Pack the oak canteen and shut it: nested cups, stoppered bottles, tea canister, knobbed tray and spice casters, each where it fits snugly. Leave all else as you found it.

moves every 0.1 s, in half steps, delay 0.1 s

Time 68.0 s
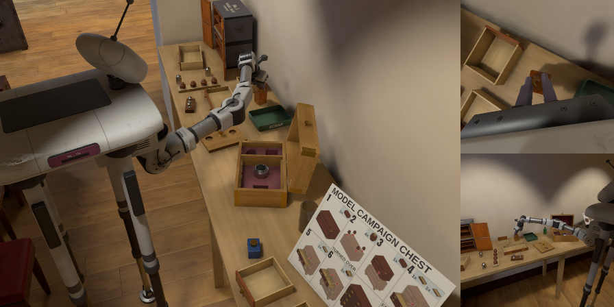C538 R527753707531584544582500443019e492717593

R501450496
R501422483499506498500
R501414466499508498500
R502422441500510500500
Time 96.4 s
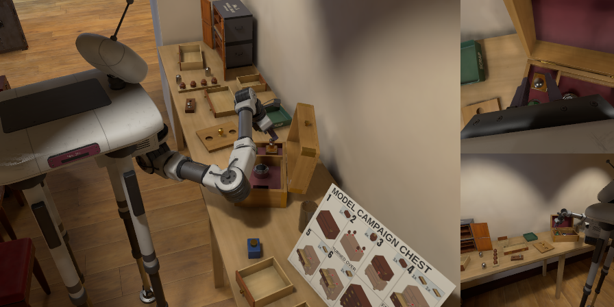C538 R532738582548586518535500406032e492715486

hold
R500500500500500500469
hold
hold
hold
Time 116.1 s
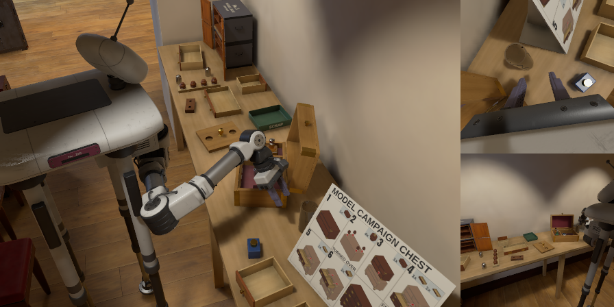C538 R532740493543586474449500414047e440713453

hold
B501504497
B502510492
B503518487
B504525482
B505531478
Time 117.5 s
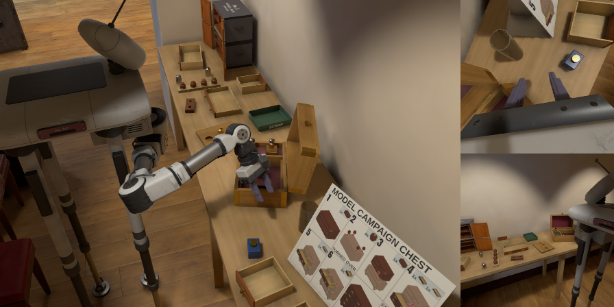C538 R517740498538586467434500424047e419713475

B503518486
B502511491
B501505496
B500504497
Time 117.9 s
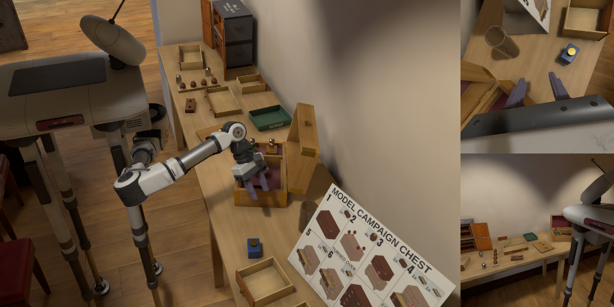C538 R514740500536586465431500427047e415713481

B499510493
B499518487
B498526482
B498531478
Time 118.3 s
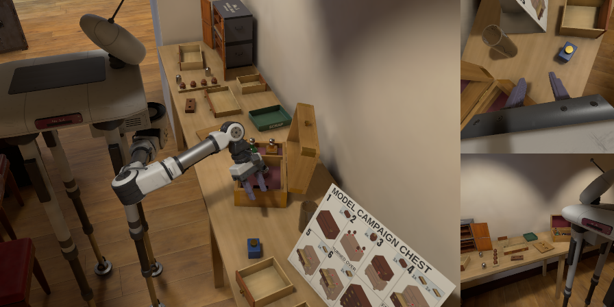C538 R511740500536586464430500429047e412713483

B498535475
B498538472
B498540471
B498540471
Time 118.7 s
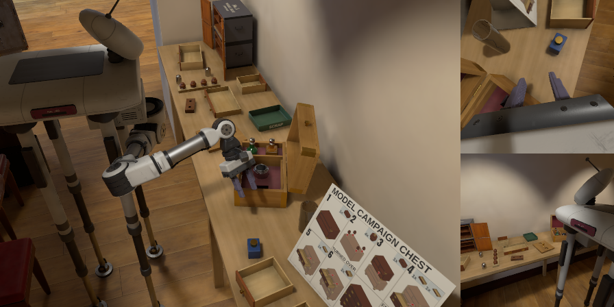C538 R502740503533586462425500434047e402713493

B498539472
B498536474
B499532477
B499527480
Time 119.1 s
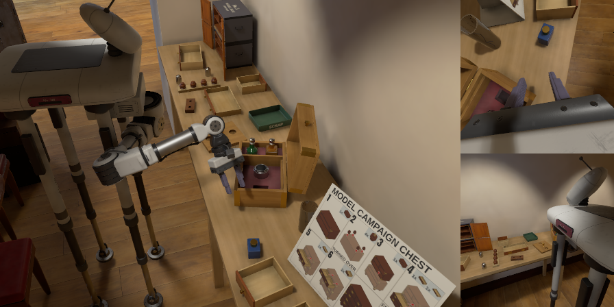C538 R492740507530586459419500441047e391713506

B499521484
B499514490
B499506495
hold
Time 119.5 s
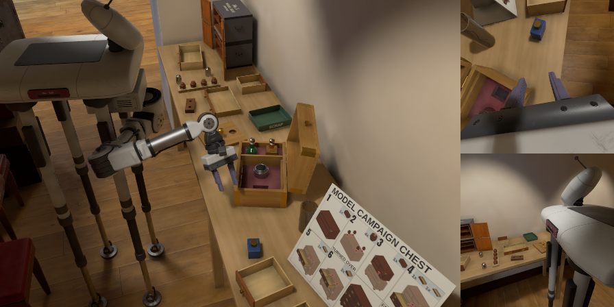C538 R487740510528586458417500445047e386713513

hold
hold
hold
hold
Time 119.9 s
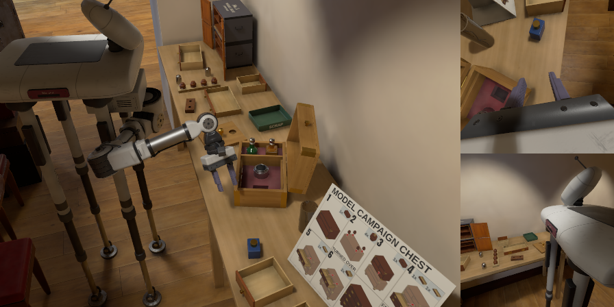C538 R487740509528586458416500445047e386713513

R515502479500506500500
R531506456500514500500
R548510435500522500500
R557512420498528501500
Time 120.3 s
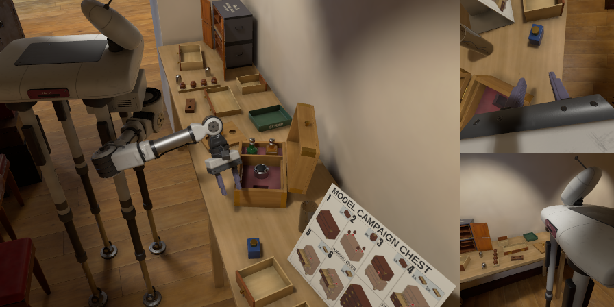C538 R491741503524586456413500451047e389712513

R557518414498534501500
R554528412498538501500
R549538414498536499500
R542546420498532499500
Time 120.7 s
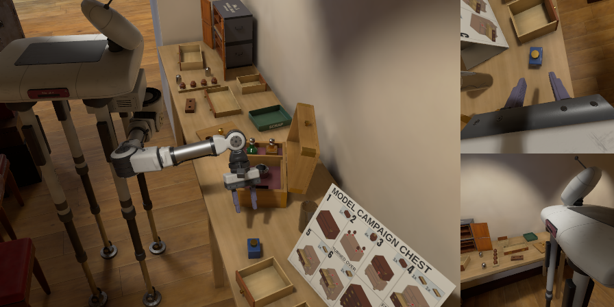C538 R503745485512586451403499475047e405711511

R526546439498524499500
R514540461498514501500
R503522482500506500500
R501508496
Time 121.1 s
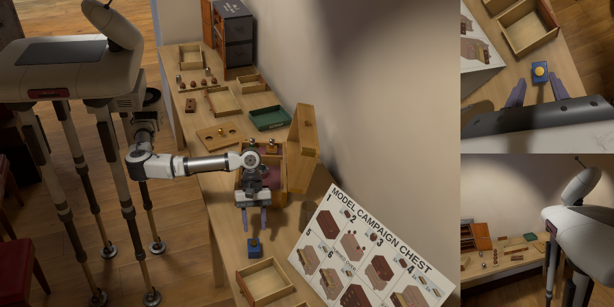C538 R508754473504586449401499490047e416715511

R500500500
hold
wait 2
R499518488
R496536478
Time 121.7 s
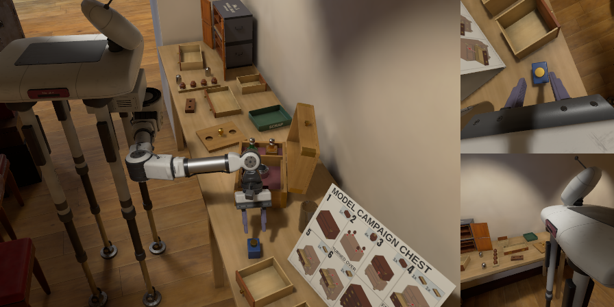C538 R508754473505586449401499490047e416715511

R497544474498500499500
R500538477
R501522487
R499508496
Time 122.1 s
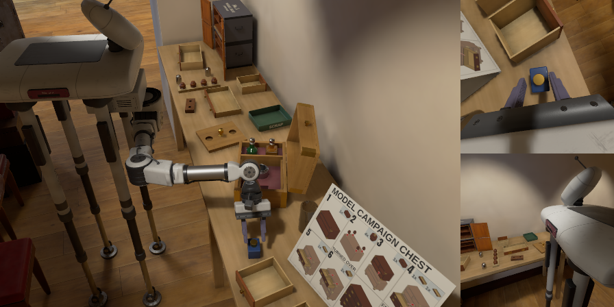C538 R507762468505585448401500490047e415719511

hold
R500498500500500500460
R500500500500500500460
R500500500500500500460
hold
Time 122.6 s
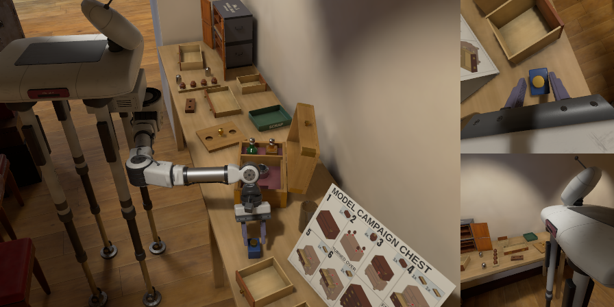C538 R507763467505585448401500490047e415720511

R500500500500500500460
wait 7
R499500498
hold
hold
hold
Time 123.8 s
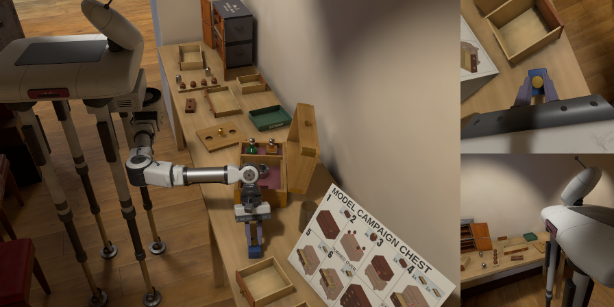C538 R507763467505586448401500489023e415720511

R501474502500496500500
R502448506500490500500
R506428521500478500500
R508422537500468500500
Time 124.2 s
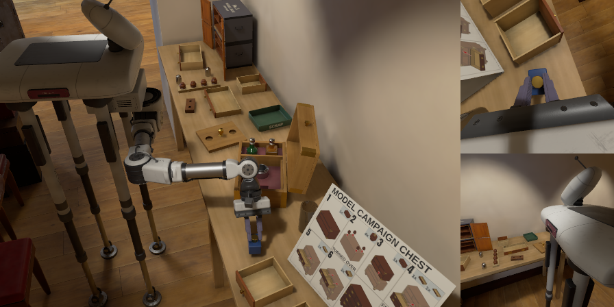C538 R507756468508586449401500484023e414717511

R511428553502464499500
R513442561502462499500
R512454565500462500500
R512462565500462500500
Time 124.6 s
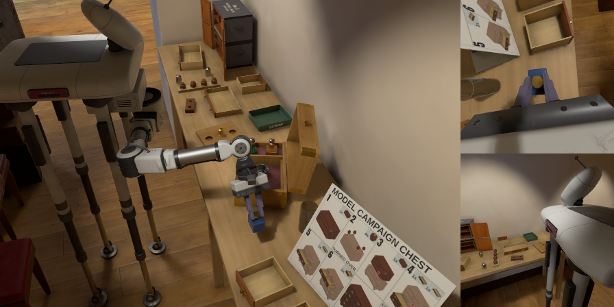C538 R510742480522586453409500458023e410711511

R512466565500462500500
R513472567502462499500
R511476568502464499500
R511478568500464500500
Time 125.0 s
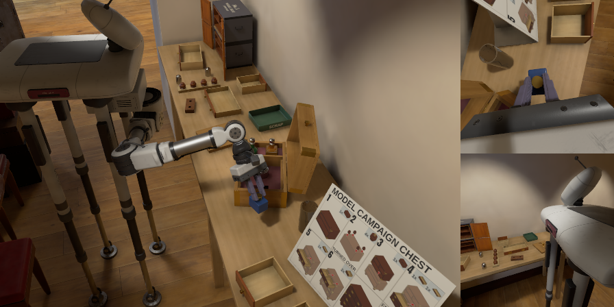C538 R513735494534586461425500434023e406709512

R511480568500462500500
R511482570500462500500
R510486572502462499500
R510492574502462499500e505518496
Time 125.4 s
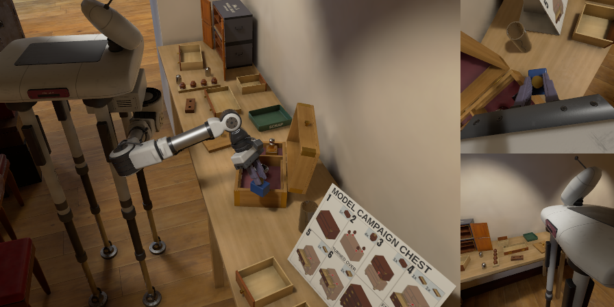C538 R515731509543586472446499416023e405709512

R510502574500462500500
R511514576500462500500
R510532572502462499500
R508550564502464499500
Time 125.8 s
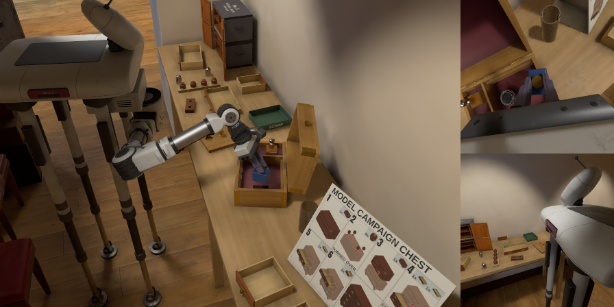C538 R517733526549586485472500404023e406713511

R506568550500464500500
R503578534500466500500
R501570518502474499500
R498552509502484499500
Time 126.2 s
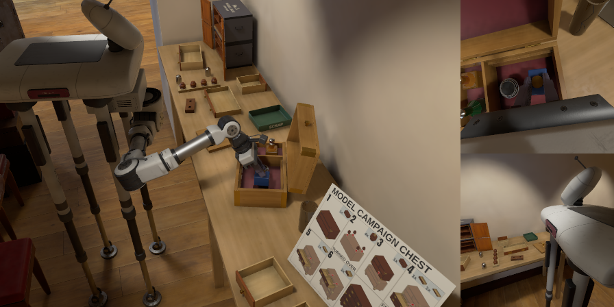C538 R518748535552586498497500400023e406724510

R499528504
hold
hold
hold
hold
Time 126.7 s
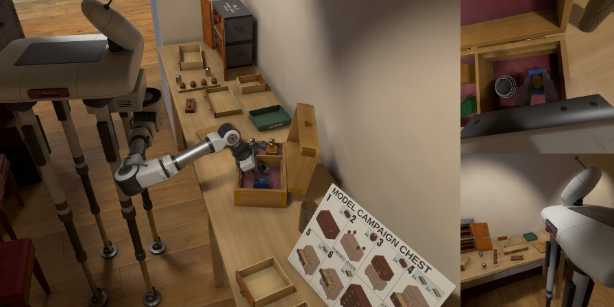C538 R518753536552586501502500400023e405729510

hold
R499500498
R497504497
R495506497498500501500
R496508499
R496510499
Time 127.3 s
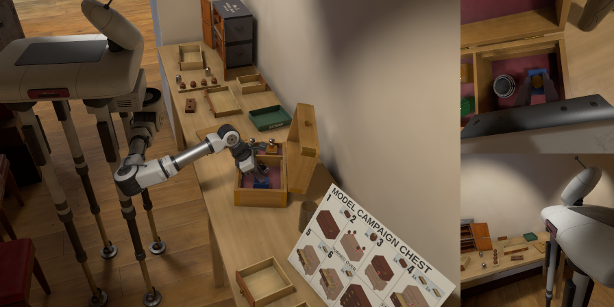C538 R518754535552586501502500400023e405729510

R498510501
R500510500
R500510500
R500510500
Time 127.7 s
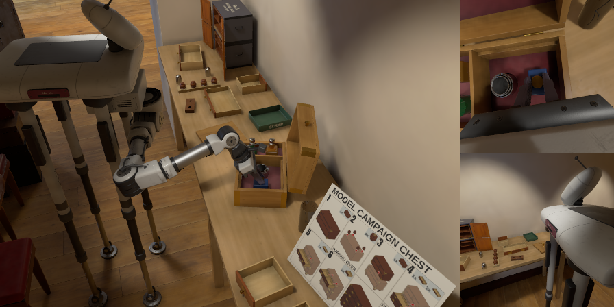C538 R517756535551586500502500400023e404730510

R500510500
R500510500
R500510500
R498510501
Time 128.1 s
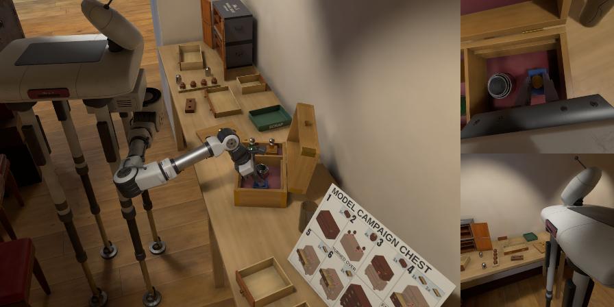C538 R517758535551586500502500400023e404732510

R498510501
R500510500
hold
hold
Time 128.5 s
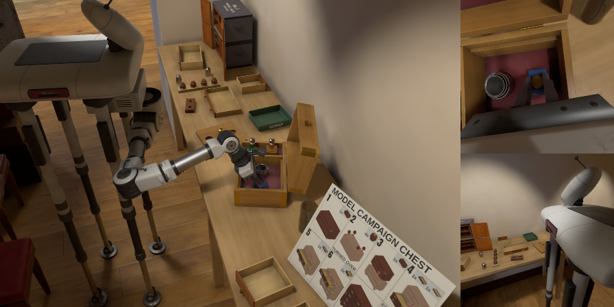C538 R517760535551586501502500400023e403733510

hold
R500500500500500500510
hold
hold
hold
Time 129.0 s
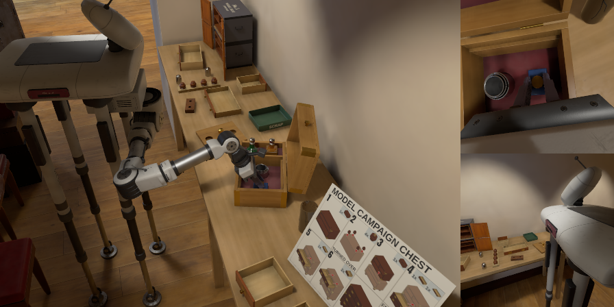C538 R517761535551586500502500400031e403733510

hold
hold
R492476500500496500500
R485450504500492500500
R473434524500482500500
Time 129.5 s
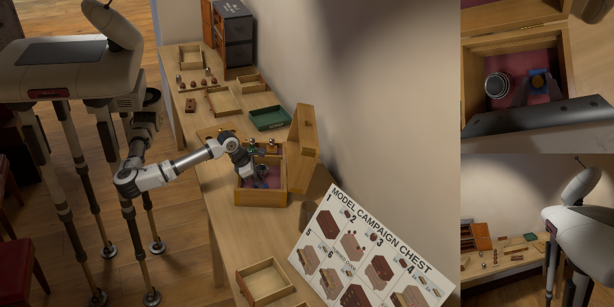C538 R517759535551586501503500400033e403732510

R467432547498470501500
R463444562498464501500
R464460572498462501513
R467474574501462502500
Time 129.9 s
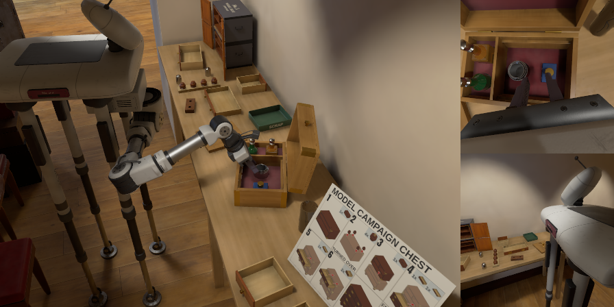C538 R510745544550586510522498402033e401727510

R471480575501462502500
R472486572498462501500
R472490570498462501500
R472494570501462502500
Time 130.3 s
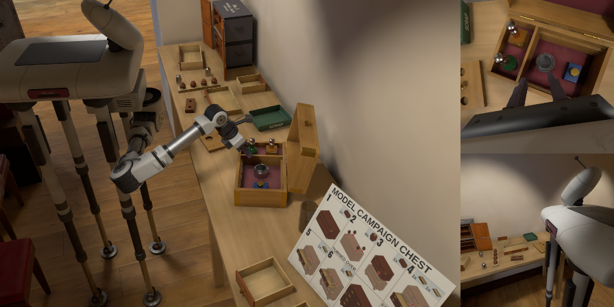C538 R504741560545587522548497412046e403726510

R473496568501462502500
R473498568499462502500
R475500567498462501500
R475500565498462501500
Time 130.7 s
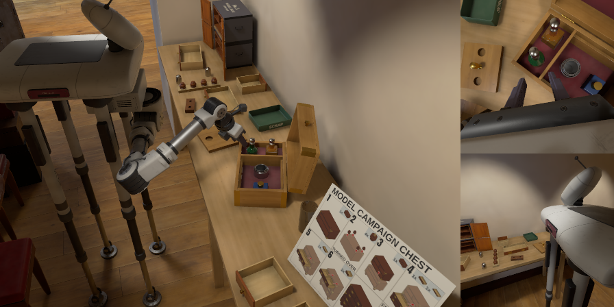C538 R498740575536587533571497429046e409727510

R475502565499462502500
R473504566501462502500
R473506568500462500500
R473506566498462501500
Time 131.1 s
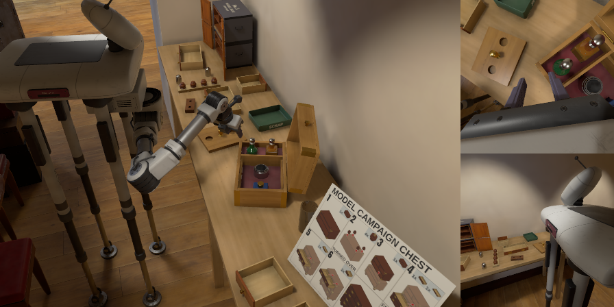C538 R492740589525588540588497452046e417728511

R473508568499462502500
R473514568499462502500
R472518570499462502500
R472524572500462500500
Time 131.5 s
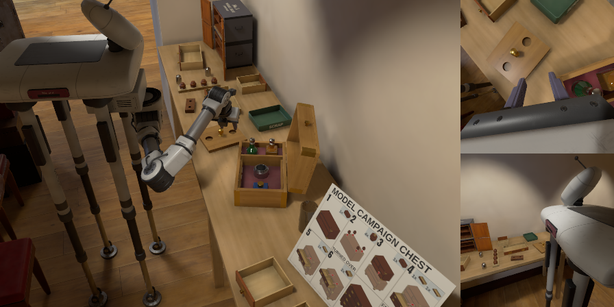C538 R486742604512589544598498479046e429728513

R472530572500462500500
R474542570498464501500
R475550565499466502500
R481548551501474502500
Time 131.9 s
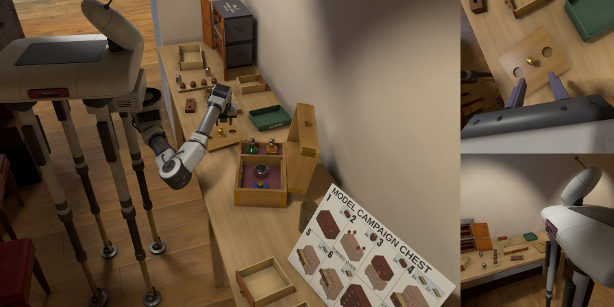C538 R481749619499590545600498507046e444730518

R488540532500482500500
R494524516500490500500
hold
hold
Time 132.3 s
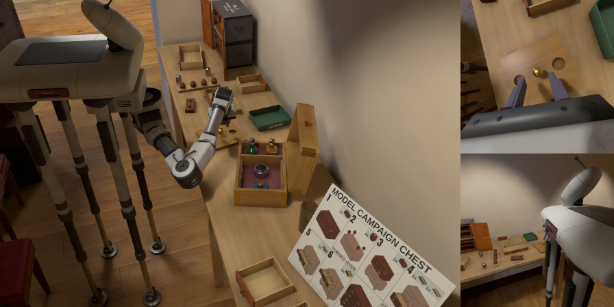C538 R478758627491590543597499522046e451734522

hold
hold
R499514504
R497528511
R497538518
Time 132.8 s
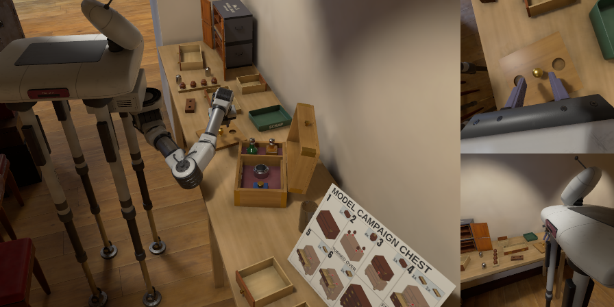C538 R478759628491590544598499522046e451735522

R497540518
R498536515
R497528513
R498516507
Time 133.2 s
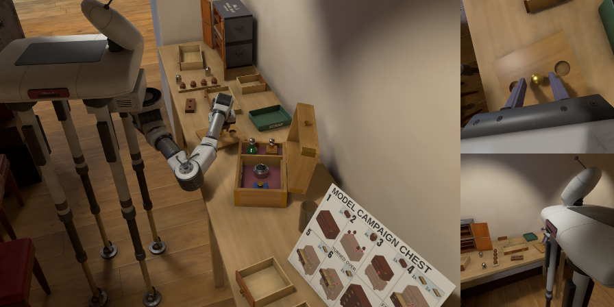C538 R477767631491589544598499522046e453738524

hold
hold
R500500500500500500460
R500500500500500500460
R500500500500500500460
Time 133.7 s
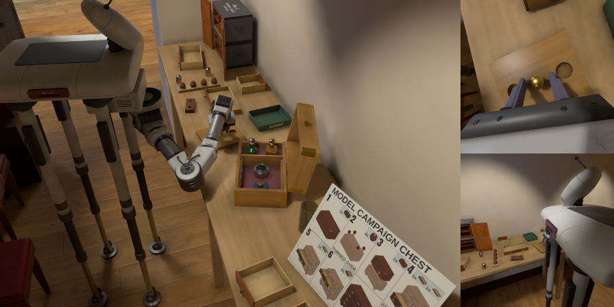C538 R477769632491590544598499522046e453739524

hold
R500500500500500500468
R500500500
hold
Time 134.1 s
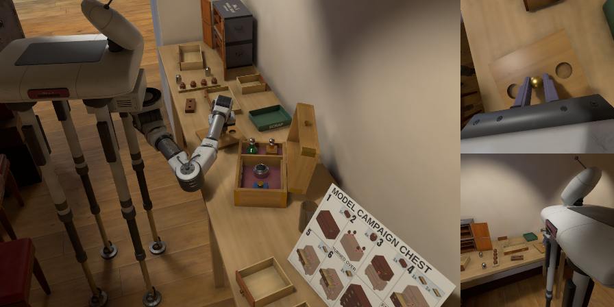C538 R477769632491590544598499522024e453739524

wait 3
R502482499500508500500
R504460501500518500500
R504436501500526500500
R506418498500532500500
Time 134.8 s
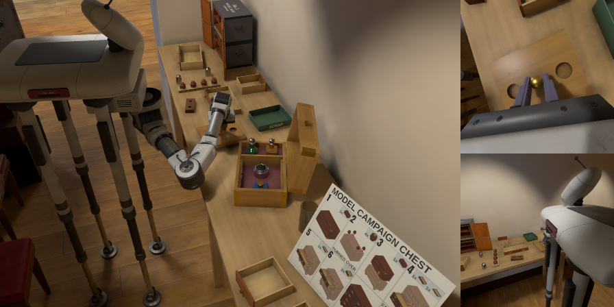C538 R478763632495590544599499513024e453736524

R508412498500536500500
R509414495500538500500
R513418486500536500500
R516422475500536500500
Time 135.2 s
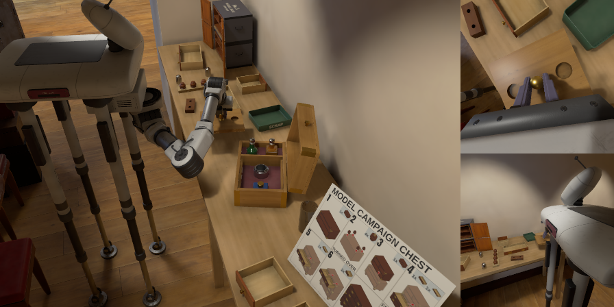C538 R479745631507590544599499486024e452722523

R521434465500536500500
R523448456500536500500
R523462456500536500500
R521474457500538500500
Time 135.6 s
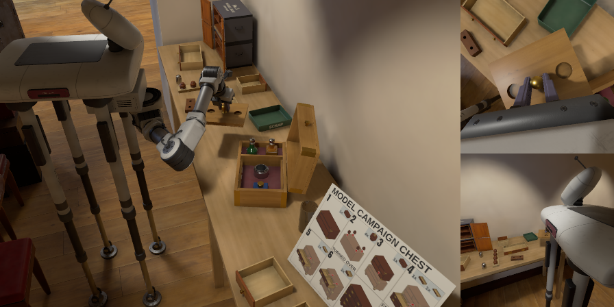C538 R483732623518590540592499460024e445712520

R521484455500538500500
R523488448500536500500
R526490439499536498500
R531492431499536498500
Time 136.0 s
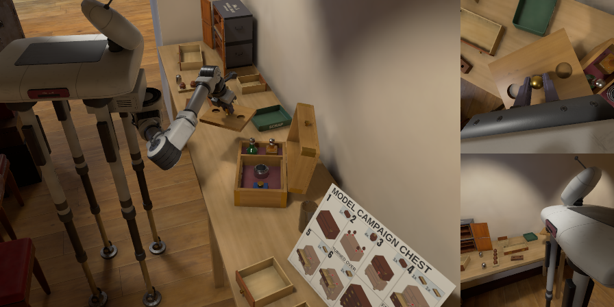C538 R488729613529590534577499436024e435708517

R532496429500536500500
R531498427500536500500
R529496425500538500500
R529496425500538500500
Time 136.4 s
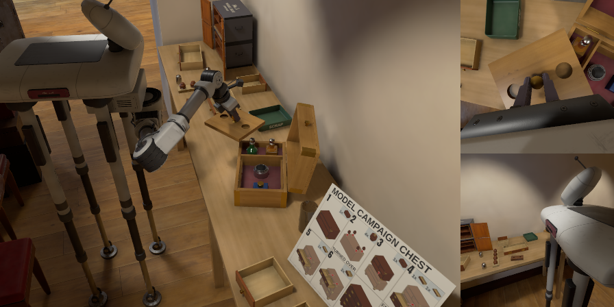C538 R495729597537590525557499418024e424707514

R529496425500536500500
R531496425500536500500e472496497
R529496425500536500500
R530496427500536500500
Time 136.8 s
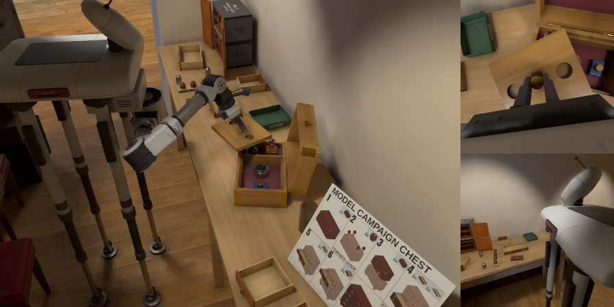C538 R501728581542590514532500405024e416706513

R529496425498538501500
R528498428498538501500
R523500435499536498500
R520502445499536498500
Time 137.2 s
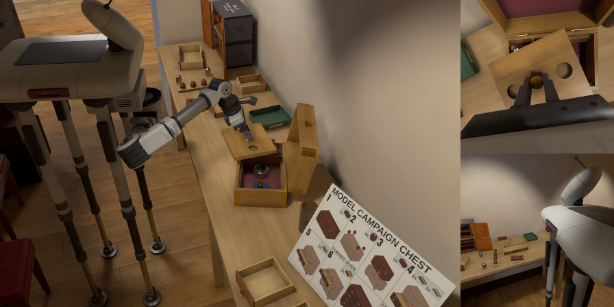C538 R507728565544590501504499400024e412703514

R518508451500534500500
R517518456500530500500
R517542456500524500500
R514562461500518500500
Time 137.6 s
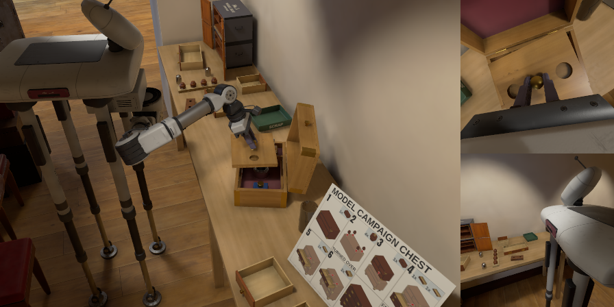C538 R512731555544590491480499402024e411700514

R510562476500514500500
R504548491500510500500
R500526500
hold
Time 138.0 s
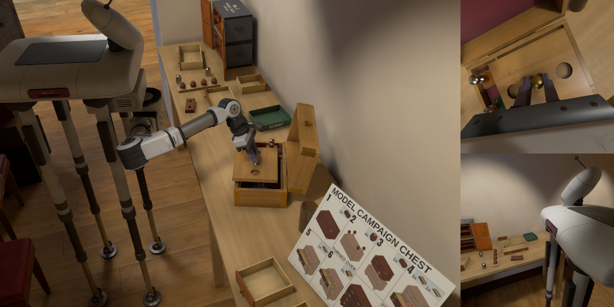C538 R513744550542590487471500404024e411704513

hold
R498496501
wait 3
R502498499
R505500496
